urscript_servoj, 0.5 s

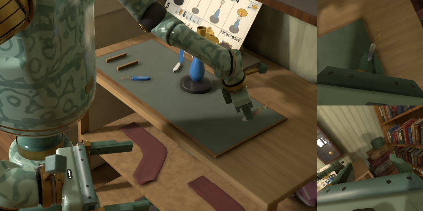R joints -52 46 41 125 -40 32 -86, 359 -391 1085, 87 49 -7, 46 -85 -25, 110. L joints 37 24 -48 80 42 -96 -96, 542 253 811, 37 27 -89, 31 -94 -16, 13. Torso joints 388. Base. Camera 513 -1008 1656, -15 81 -56, 98 21 4
servoj([-0.9067, 0.8006, 0.7209, 2.1843, -0.6906, 0.5516, -1.5021]) # right
rq_move(0) # right
servoj([0.6454, 0.4266, -0.8361, 1.3914, 0.7256, -1.6725, -1.6741]) # left
rq_move(225) # left
set_torso([0.388])
set_base([0.000, 0.000, 0.0000])

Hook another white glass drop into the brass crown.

servoj([0.5834, 0.3767, -0.6787, 1.2875, 0.3996, -1.9253, -1.0408]) # left
rq_move(255) # left
set_base([0.000, 0.000, -0.0003])
